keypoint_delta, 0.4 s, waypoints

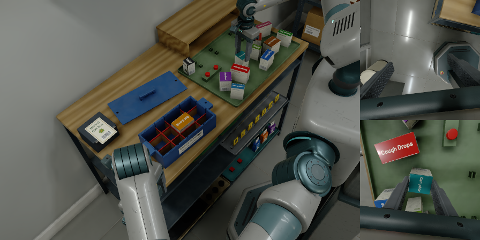R 213 1018 1142, 1 100 -1, -62 1 79, 50. L -140 815 324, 0 100 0, 39 0 92, 128. Base. Camera 1087, -6 79 61, 100 8 0

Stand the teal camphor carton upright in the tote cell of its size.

R500459499496500504502500497 L500500500 B500500500
